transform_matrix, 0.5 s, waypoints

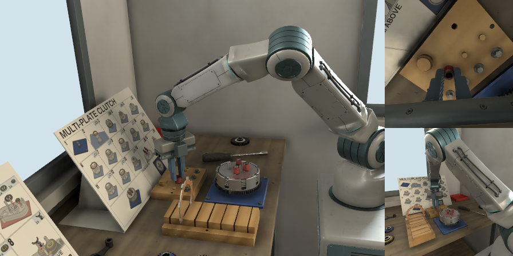R 573 90 870, 0 -1 -100, -69 -73 1, 16. Base. Camera 230 1056 1402, 27 -90 -35, -96 -26 -6
matrix: 0.728 -0.685 -0.002 0.573 -0.685 -0.728 -0.007 0.090 0.003 0.006 -1.000 0.870; gripper: 0.016
base: 0.000 0.000 0.000

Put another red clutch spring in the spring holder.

matrix: 0.728 -0.685 -0.002 0.570 -0.685 -0.728 -0.007 0.090 0.003 0.006 -1.000 0.886; gripper: 0.031
